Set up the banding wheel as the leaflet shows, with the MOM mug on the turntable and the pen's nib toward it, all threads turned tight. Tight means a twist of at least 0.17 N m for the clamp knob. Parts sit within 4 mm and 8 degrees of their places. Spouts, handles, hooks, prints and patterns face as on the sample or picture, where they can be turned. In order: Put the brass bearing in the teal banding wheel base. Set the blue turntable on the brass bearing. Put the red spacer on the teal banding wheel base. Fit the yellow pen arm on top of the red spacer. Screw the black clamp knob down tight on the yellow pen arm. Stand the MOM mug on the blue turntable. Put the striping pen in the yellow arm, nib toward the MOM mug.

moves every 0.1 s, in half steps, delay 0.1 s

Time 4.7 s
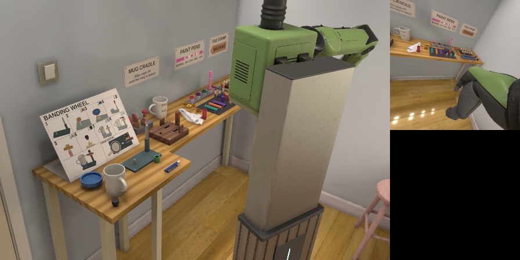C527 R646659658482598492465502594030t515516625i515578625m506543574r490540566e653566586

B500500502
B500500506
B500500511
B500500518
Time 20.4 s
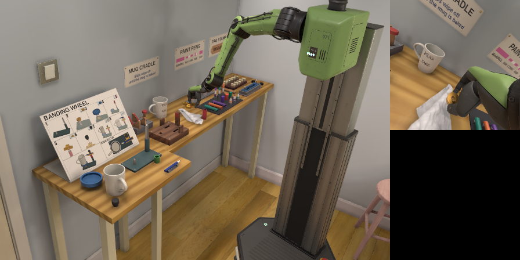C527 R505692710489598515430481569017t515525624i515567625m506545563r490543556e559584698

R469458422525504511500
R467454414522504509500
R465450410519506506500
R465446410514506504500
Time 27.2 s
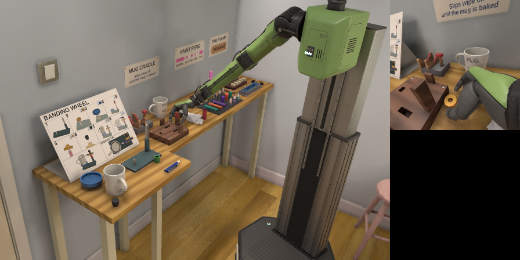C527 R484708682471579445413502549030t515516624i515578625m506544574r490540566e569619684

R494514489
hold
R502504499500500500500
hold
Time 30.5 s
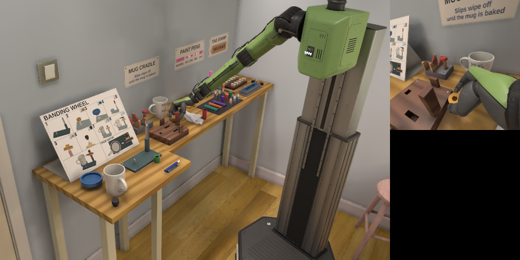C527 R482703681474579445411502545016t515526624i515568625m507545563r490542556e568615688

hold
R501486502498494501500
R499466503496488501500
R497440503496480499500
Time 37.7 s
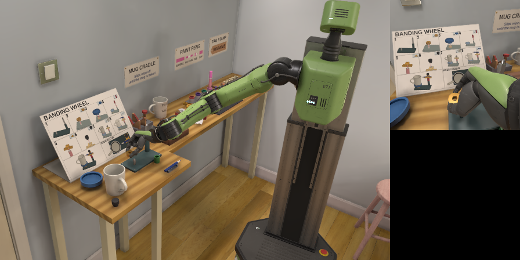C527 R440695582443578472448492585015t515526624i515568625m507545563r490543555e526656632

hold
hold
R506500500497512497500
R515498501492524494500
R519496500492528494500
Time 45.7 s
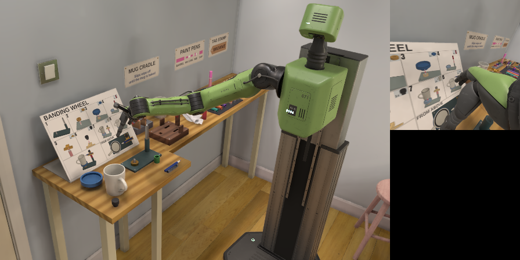C527 R427678606455589512501487599096t515487623i523605624m506606626r490540566e508651619

B521500516
B537501526
R492506488 B549501533
B553501536
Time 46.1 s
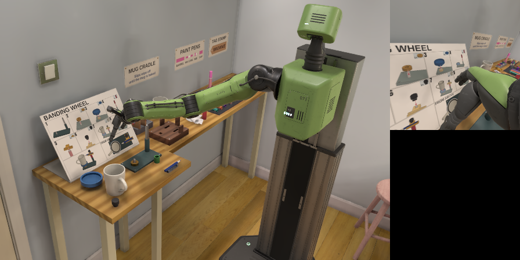C527 R419677589454588509495488599096t515487623i523605624m506606626r490541566e501651608

B551501534
R505496503500500500500 B541501528
B526500518
R502498506
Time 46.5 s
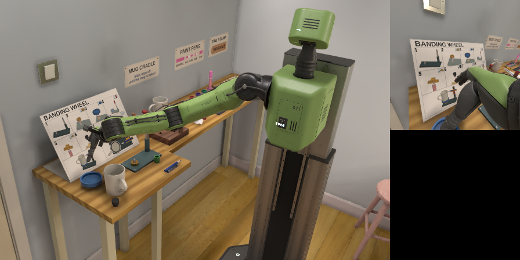C527 R406678554454589505486487598096t515487623i523605624m506606626r490541566e485651580

hold
hold
hold
hold
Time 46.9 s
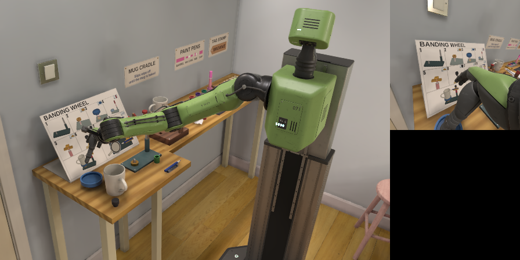C527 R406677553454589505486487598096t515487623i523605624m506606626r490541566e484651576

hold
hold
R503498501
hold
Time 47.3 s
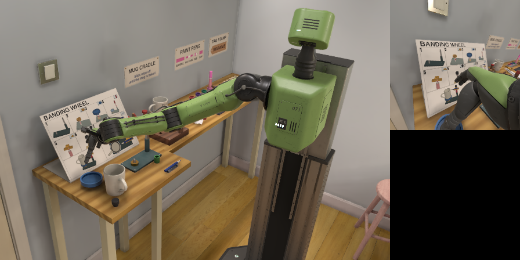C527 R406677553454589505486487598096t515487623i523605624m506606626r490541566e484651577

hold
hold
hold
hold
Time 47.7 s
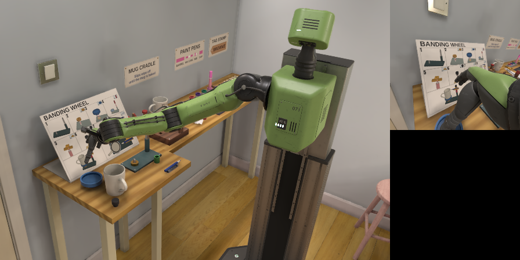C527 R406677553454589505486487598096t515487623i523605624m506606626r490541566e484651577

hold
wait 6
R503518495498502488500
R503536490498506475500
R506546485495506468500
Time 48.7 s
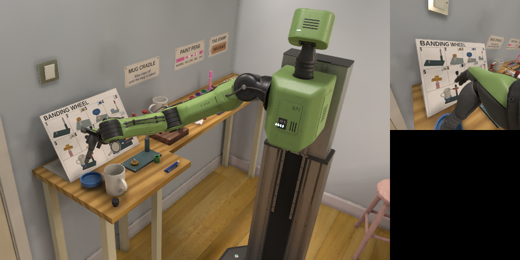C527 R406679553457590505486488598096t515487623i523605624m506606626r490541566e484652575

R508548485495504468500
R511546482495502468500
R513538481495502472500
R508522487496500482500
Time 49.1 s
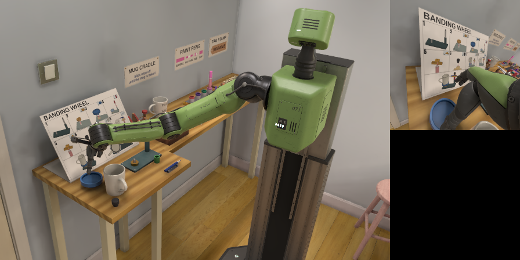C527 R408689550479598503487495599096t515487623i523605624m506606626r490541566e483653564

hold
R500500500500500500500
hold
hold
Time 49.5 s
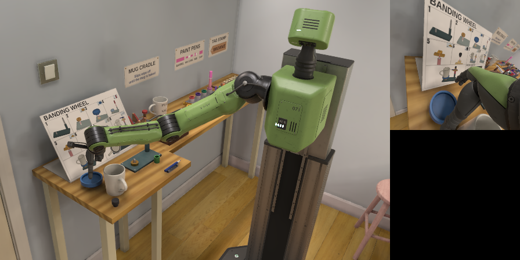C527 R410692548487599501487497599096t515487623i523605624m506606626r490541566e482653561

hold
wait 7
R497520499498500501500
R496540499
R494550500496498501500
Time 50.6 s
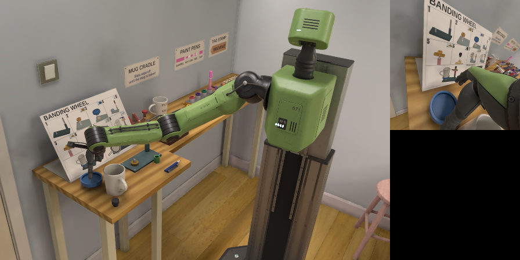C527 R409693548487599501487497599096t515487623i523605624m506606626r490541566e482653561

R494546500496496501500
R496538499
R497530499498498501500
R497516499498498501500
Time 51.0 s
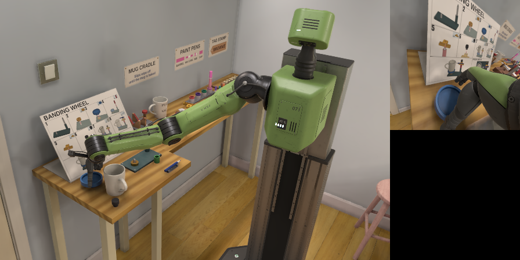C527 R408703548486599499486499599096t515487623i523605624m506606626r490541566e484655559

hold
hold
hold
R500500500
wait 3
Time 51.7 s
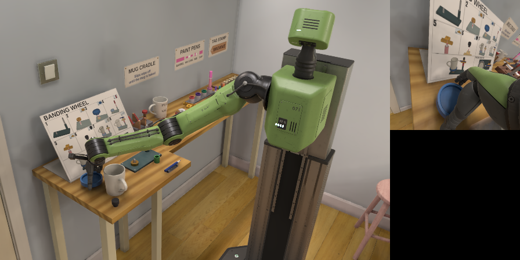C527 R408705548486599498485500599096t515487623i523605624m506606626r490541566e484655559

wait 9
Rt500505501i500497501m500499499
Rt500510501i500491501m500495499
Rt500509501m500495500
Rt500507500i500494500m500494500
Rt500506500i500494500m500494500
Rt500506500i500494500m500495500
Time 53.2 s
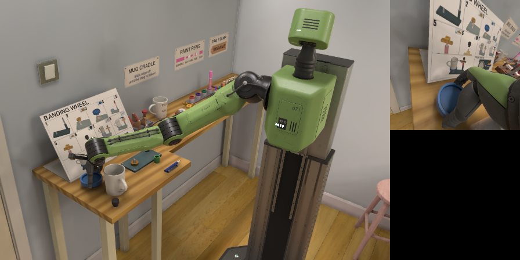C527 R408705548486599498485500599086t515498624i523596625m506600625r490541566e484655559

Rt500501500i500499500m500494500
Rm500495500
Rt500508501i500495501m500498500
Rt500518501i500491501m500495500r500500498
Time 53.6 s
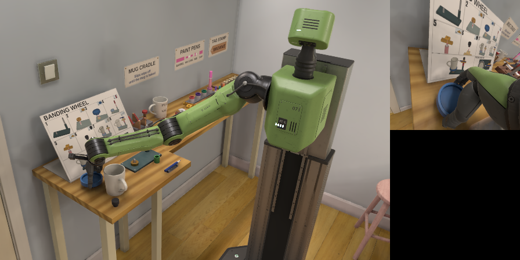C527 R408706548486599498485500599082t515498624i523595625m506595625r490541566e484655559

Rt501527500i500487501m500491500r500500497
R500484500500502500500t501527500i499486501m500489500r500500497
R500462500500504500500r500500497
R497442499503498497500t502525499r500500497
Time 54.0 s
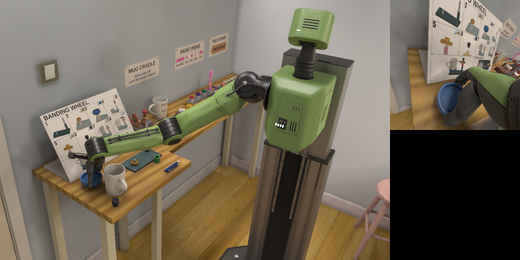C527 R408703548486599498486500599079t515501624i524594625m506595625r490541563e484655559

R495432497504486492500r500500497
R492430496505476490500
R492436496506470487500r500501497
R492442496506468487500
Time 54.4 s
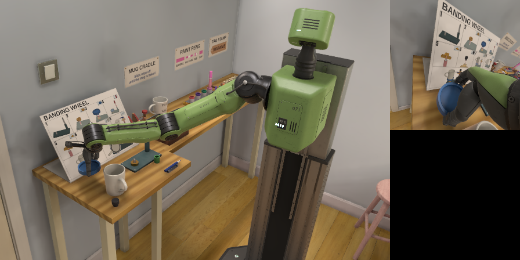C527 R407690547492600500474498597079t515501624i524594625m506595625r490541559e481651560

R492446494507468489500
R496464495504478492500r500501498
R497484499
R500496500500498500500
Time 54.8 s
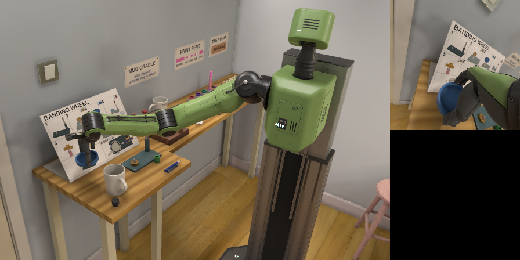C527 R406680546499600503457497590079t515501624i524594625m506595625r490542556e479648561

hold
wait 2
R500496500
R500486500e500486500
R500470500e500470500
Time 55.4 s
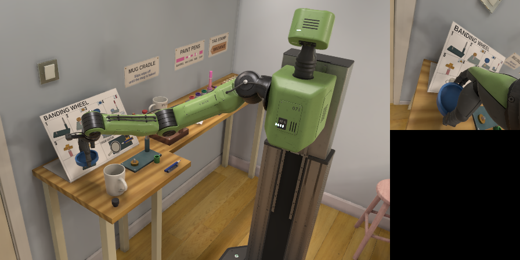C527 R406680546498600503456497590079t515501624i524594625m506595625r490542556e479647562

R502458499e500458500
R502448499e500454500
R502446499e498454501
R500452500e498456501
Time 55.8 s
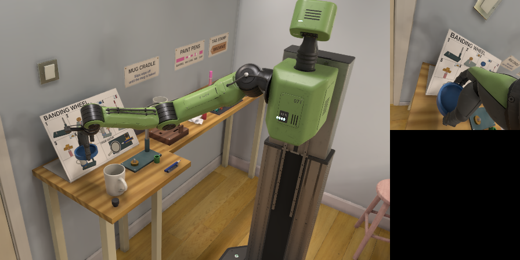C527 R406672546498600503456497590079t515501624i524594625m506595625r490542556e479640562

R500458500e500458500
R500458500e500458500
R502458499e500458500
R502458499e500458500
